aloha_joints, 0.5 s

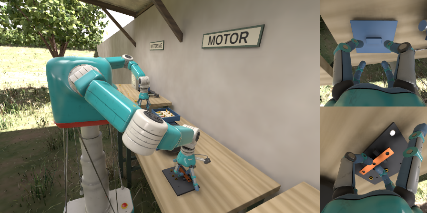R joints 38 69 -60 97 -108 68 33, 409 -412 777, 0 1 -100, -100 -6 0, 11, tips 0 -12 111, 93 0 111, 0 13 111, -93 0 111. L joints 86 59 -98 119 -96 65 27, 383 214 895, 1 0 -100, 63 -78 1, 64, tips 0 38 123, 38 0 123, 0 -39 123, -38 0 123. Torso joints 468. Base. Camera 81 -885 1291, 35 88 -32, 93 -36 5
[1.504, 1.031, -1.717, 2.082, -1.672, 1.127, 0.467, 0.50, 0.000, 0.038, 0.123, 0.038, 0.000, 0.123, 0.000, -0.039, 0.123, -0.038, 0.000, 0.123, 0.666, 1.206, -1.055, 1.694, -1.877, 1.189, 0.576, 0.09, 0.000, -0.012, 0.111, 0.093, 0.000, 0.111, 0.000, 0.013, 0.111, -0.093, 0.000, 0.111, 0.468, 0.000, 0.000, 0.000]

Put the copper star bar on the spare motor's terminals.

[1.504, 1.031, -1.717, 2.083, -1.672, 1.127, 0.467, 0.50, 0.000, 0.038, 0.124, 0.039, 0.000, 0.124, 0.000, -0.039, 0.124, -0.039, 0.000, 0.124, 0.686, 1.246, -1.035, 1.743, -1.845, 1.226, 0.587, 0.00, 0.000, -0.007, 0.108, 0.100, 0.000, 0.105, 0.000, 0.005, 0.106, -0.100, 0.000, 0.105, 0.468, 0.000, 0.000, 0.000]
